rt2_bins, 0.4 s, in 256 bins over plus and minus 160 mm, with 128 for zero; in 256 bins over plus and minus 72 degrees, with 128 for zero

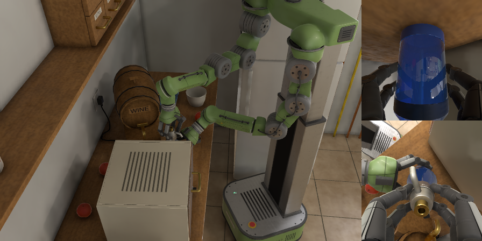R 582 41 206, 0 0 -100, 84 54 0, 28, tips 19 -21 146, 18 22 146, -18 20 146, -18 -19 145. L 580 42 84, 83 22 -51, -26 97 -1, 79, tips 19 48 146, 18 -47 146, -18 -46 147, -18 46 146. Base. Camera 849 1197 1286, -20 -74 -65, -95 30 -4

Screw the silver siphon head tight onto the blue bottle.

0 128 128 128 128 128 49 230 128 128 128 128 128 128 128 128 128 128 128 128 128 128 128 128 128 128 124 128 128 128 128 128 128 128 128 128 128 128 128 128 128 128
